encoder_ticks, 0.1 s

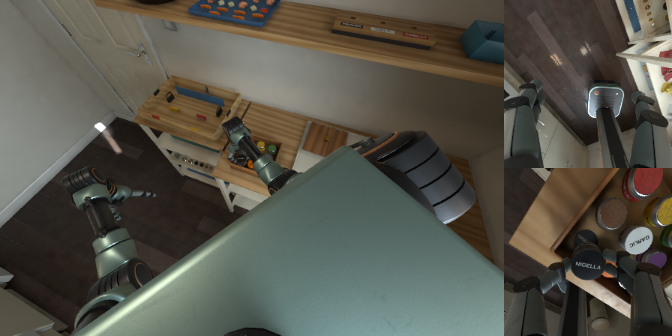R joints 18 0 76 -4 -94 101, 516 -258 949, -1 -7 -100, -20 -98 7, 44, tips 0 -31 145, 12 29 146, -12 31 146. L joints 24 0 78 0 -101 90, 545 238 1006, 0 0 -100, 0 -100 0, 126, tips 0 75 145, 12 -74 147, -12 -74 147. Torso joints 941. Base. Camera 108 -38 1684, 39 -28 -88, -58 -82 0
2252,2051,2907,2003,983,3202,44,0,-31,145,12,29,146,-12,31,146,2318,2048,2933,2047,894,3072,126,0,75,145,12,-74,147,-12,-74,147,941,0,0,2048

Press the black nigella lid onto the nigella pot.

2252,2042,2909,1974,982,3203,29,0,-18,142,12,18,144,-12,19,144,2318,2047,2933,2046,894,3072,126,0,75,145,12,-74,147,-12,-74,147,941,0,0,2048
